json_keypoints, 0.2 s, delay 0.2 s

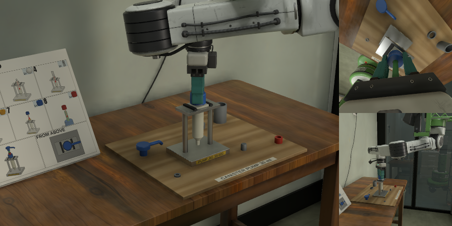R 743 46 171, 0 0 -100, 76 -65 0, 39. Base. Camera -343 849 663, 78 -51 -37, -55 -83 -1
{"arm": {"points": [743.6, 45.5, 291.1, 720.7, 64.8, 171.2, 766.0, 26.4, 171.0]}, "base": [0.0, 0.0, 0.000]}

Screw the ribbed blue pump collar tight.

{"arm": {"points": [743.5, 45.5, 288.5, 739.7, 69.8, 168.6, 747.1, 21.7, 168.5]}, "base": [0.2, 0.2, 0.000]}
